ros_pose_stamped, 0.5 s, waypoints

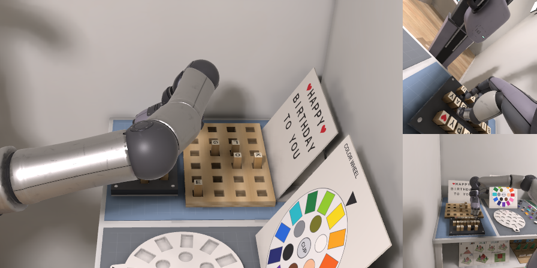R 441 -110 78, -1 0 -100, -74 68 1, 13, tips 12 21 105, 12 58 106, 5 37 58, -8 34 53. Base. Camera -194 -986 927, 53 60 -60, 77 -64 4
pose: {position: {x: 0.4414, y: -0.1104, z: 0.0776}, orientation: {x: 0.403, y: -0.915, z: -0.003, w: 0.005}}
gripper: {position: 0.0131}
thumb: {thumb_x: 0.0122, thumb_y: 0.0214, thumb_z: 0.1047}
index: {index_x: 0.0122, index_y: 0.0576, index_z: 0.1060}
middle: {middle_x: 0.0054, middle_y: 0.0367, middle_z: 0.0582}
ring: {ring_x: -0.0083, ring_y: 0.0338, ring_z: 0.0533}
base: {forward: 0.0000, left: 0.0000, turn_left: 0.000}

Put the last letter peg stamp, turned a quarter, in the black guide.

pose: {position: {x: 0.5245, y: -0.1552, z: 0.0798}, orientation: {x: 0.046, y: -0.999, z: -0.001, w: -0.001}}
gripper: {position: 0.0144}
thumb: {thumb_x: 0.0123, thumb_y: 0.0205, thumb_z: 0.1048}
index: {index_x: 0.0121, index_y: 0.0581, index_z: 0.1050}
middle: {middle_x: 0.0054, middle_y: 0.0367, middle_z: 0.0609}
ring: {ring_x: -0.0083, ring_y: 0.0340, ring_z: 0.0551}
base: {forward: 0.0001, left: 0.0000, turn_left: 0.001}
